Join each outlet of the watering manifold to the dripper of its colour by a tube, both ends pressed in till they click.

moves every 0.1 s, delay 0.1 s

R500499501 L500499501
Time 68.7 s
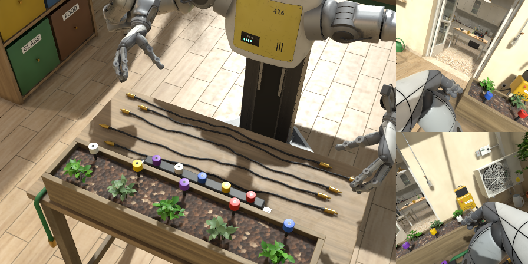C546 R459719521543550425416492447103t509490633i525612635m507613635r489613631e425746635 L594724434418557492485493599104t509510633i525388635m506387635r489387631e701689519

R500498501 L500497501
R500493501e500494500 L500492501e500493500
R500487501e501487500 L501486501e500486500
R501480501e501481500 L501480502e500480500
R501476502e499477499 L501475502e500476500
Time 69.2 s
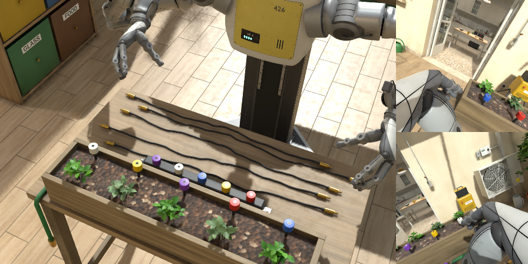C546 R459715521543551425416492447103t509490633i525612635m507613635r489613631e425743635 L594720434418557492485492599104t509510633i525388635m506387635r489387631e701687518

R500471501e496473497 L500470501e499474500
R500473501e497475497 L500473501e499476500
R500476501e499477499 L500476501e500477500
R500478501e500479500 L501479502e500478500
R500478501e500479500 L501478502e500477500
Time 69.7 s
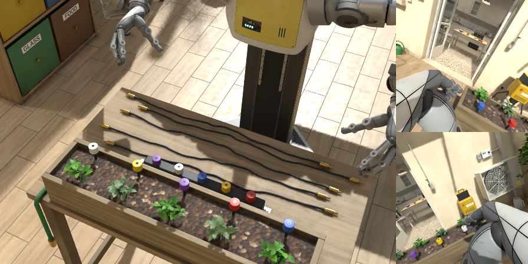C546 R459702521543551425416492447103t509490633i525612635m507613635r489613631e424731634 L594706434418557492485492599104t509510633i525388635m506387635r489387631e701675519

R500478501e500479499 L500477501e499477499
R501479501e501480500 L500478501e499478499
R500478501e501479500 L500478501e500478499
R500477501e500478500 L501477501e500477500
R500477502e499478499 L501476501e499477500
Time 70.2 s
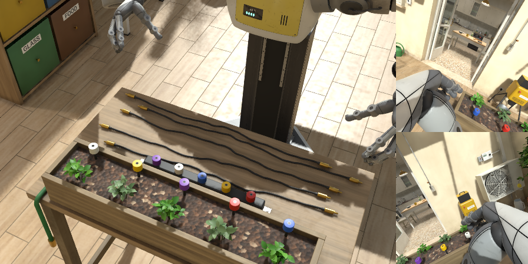C546 R459689521543551425416492447103t509490633i525612635m507613635r489613631e424717634 L594694434418557492485492599104t509510633i525388635m506387635r489387631e701661519

R501479502e500480499 L500479502e499479499
R500479501e500480500 L500479502e499478499
R500480501e501480500 L500479501e500478499
R500483501e502483502 L501482501e500480499
R501488501e504488502 L501488501e500484499
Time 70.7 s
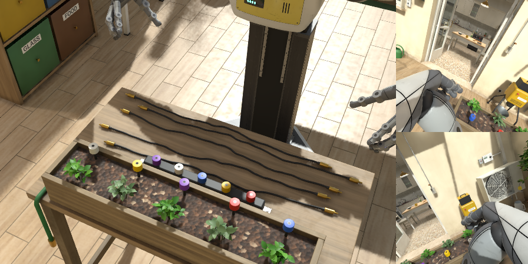C546 R459680521543551425416492447103t509490633i525612635m507613635r489613631e424708634 L594685434418557492486493599104t509510633i525388635m506387635r489387631e701652519

hold
hold
hold
hold
hold
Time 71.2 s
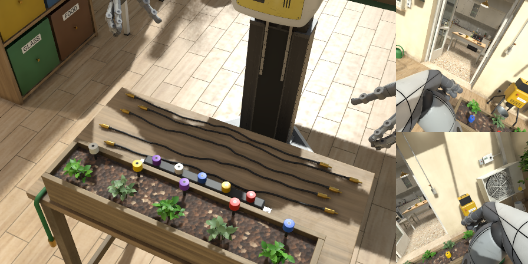C546 R459678521543551425416492447103t509490633i525612635m507613635r489613631e425706635 L594683434418557492485492599104t509510633i525388635m506387635r489387631e701648519

L500498502 B498500500
B489498500
B475495500
B463493500
B461493500
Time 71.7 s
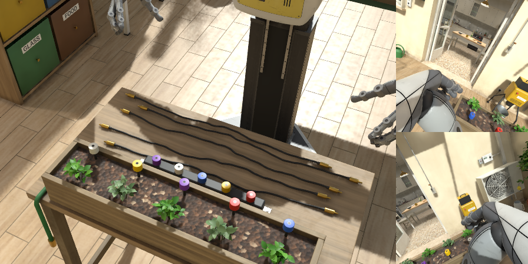C546 R461678526543551425416493447103t509490633i525612635m507613635r489613631e427705640 L595684439418557493486492599104t509510633i525388635m506387635r489387631e703649523

B469495500
hold
hold
hold
hold
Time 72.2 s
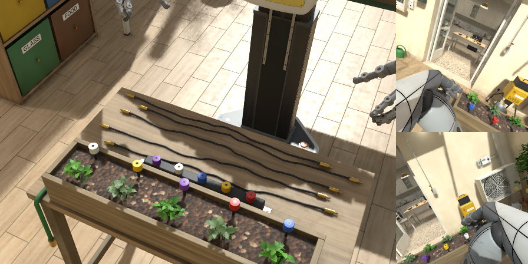C546 R464678538543551425416492447103t509490633i525612635m507613635r489613631e430706651 L598683451418557492485493599104t509510633i525388635m506387635r489387631e706648535

hold
hold
hold
hold
hold
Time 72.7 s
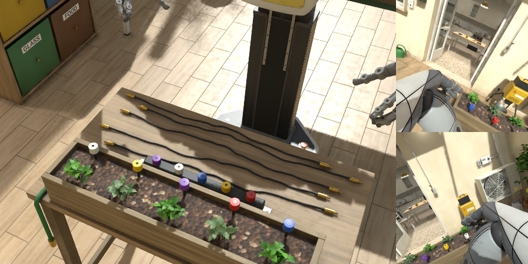C546 R464678538543550425416492447103t509490633i525612635m507613635r489613631e430705651 L599682451418557492485493599104t509510633i525388635m506387635r489387631e706649535

hold
hold
Li499500500m500502500
Li497500500m499521498r499511501
Li494500500m498547484r499545493
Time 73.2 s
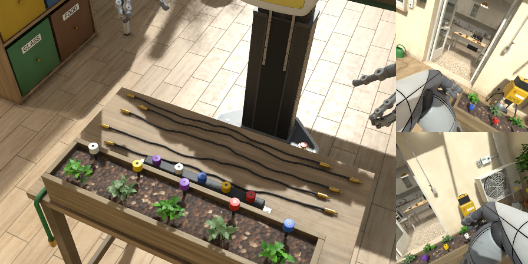C546 R464678538543551425416492447103t509490633i525612635m507613635r489613631e430705651 L598683451418557492485492599104t509510633i524387635m506389635r489387631e706648535

Li493500500m500558458r500563468
Lm501540454r501552444
Lm502516468r502523451
Lm501504488
Lm500501493r500500492
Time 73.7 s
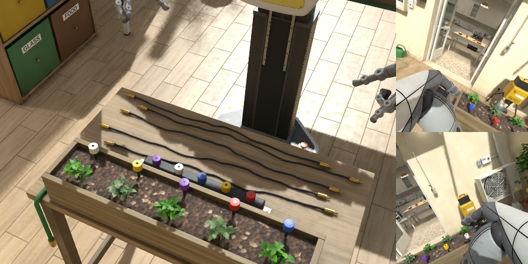C546 R464678537543551425416492447103t509490633i525612635m507613635r489613631e430705651 L598683450418557492485492599073t509510633i517389635m506452586r489457576e706648535

Lm500500495
Ri499500500m500498500
Ri497500500m499479498r499489501
Ri494500500m498453484r499455493
Ri493500499m500442458r500437468
